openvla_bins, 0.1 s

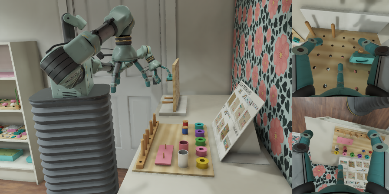R -74 -48 868, 5 96 26, 49 -25 83, 142, tips 0 -82 147, 71 41 147, -71 41 147. L 121 -132 1660, 53 85 8, -27 8 96, 101, tips 0 58 146, 51 -29 147, -51 -29 147. Base. Camera 530, -5 -96 -26

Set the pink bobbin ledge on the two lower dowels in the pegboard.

128 128 128 128 128 128 255 128 128 128 128 128 128 128 128 128 124 137 113 129 126 134 182 128 128 128 128 128 128 128 128 128 128 128 128
